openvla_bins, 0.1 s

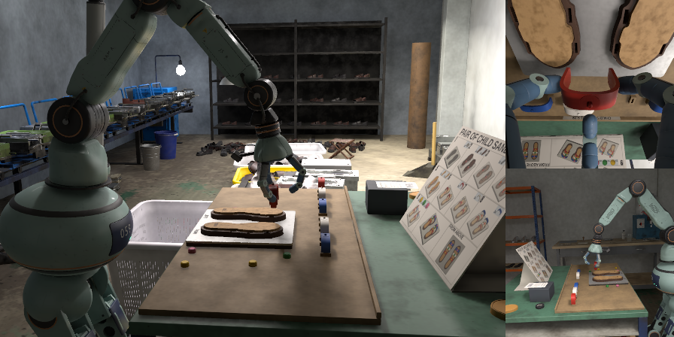R 71 63 1276, 21 96 18, 57 -27 77, 54, tips 0 -39 140, 32 20 139, -25 15 135. Base. Camera 1299, -1 -98 -21

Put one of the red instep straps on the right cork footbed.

110 130 120 128 128 128 71 128 128 128 128 128 128 128 128 128 128 128 128
